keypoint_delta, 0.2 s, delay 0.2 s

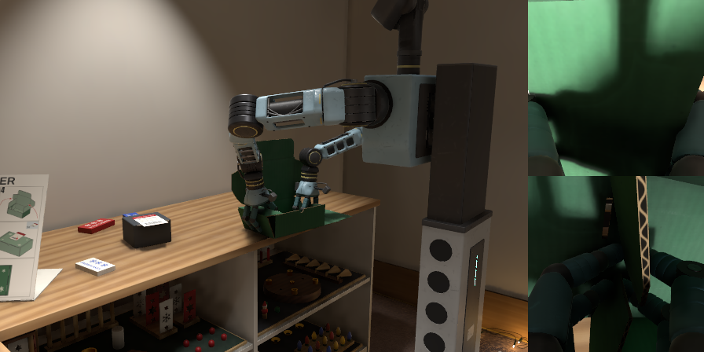R 150 455 1629, -8 99 -8, -64 -11 -76, 0, tips 18 0 127, 19 15 130, -19 7 127, -19 -9 126. L -8 441 1493, 15 98 12, -74 19 -64, 52, tips 19 24 130, 19 -44 134, -19 -39 132, -19 24 131. Base. Camera 1230, 0 18 98, 100 0 0

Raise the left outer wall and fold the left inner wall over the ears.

R500504501501500499501500499t501507496i500490497m500492496r500506498 L518502515478492484451519460t500477491i500529500m500526498r500464481 B500500500
